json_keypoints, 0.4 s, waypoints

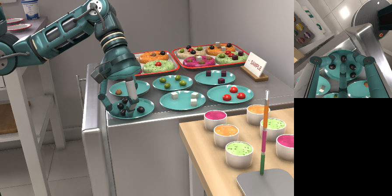R 431 -3 870, 0 0 -100, -63 78 0, 25, tips 0 -21 152, 18 11 152, -18 10 153. Base. Camera 601 -752 1235, -14 90 -41, 99 11 -8
{"arm": {"points": [430.4, -3.4, 990.4, 444.8, -21.0, 870.4, 416.2, 14.2, 870.4], "thumb": [0.0, -21.0, 152.5], "index": [18.2, 10.5, 152.4], "middle": [-18.2, 10.5, 152.8]}, "base": [0.0, 0.0, 0.000]}

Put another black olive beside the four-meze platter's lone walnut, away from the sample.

{"arm": {"points": [430.3, -3.5, 990.5, 440.0, -15.1, 870.5, 420.9, 8.4, 870.5], "thumb": [0.0, -12.5, 152.5], "index": [11.0, 6.3, 152.5], "middle": [-10.2, 5.8, 153.0]}}
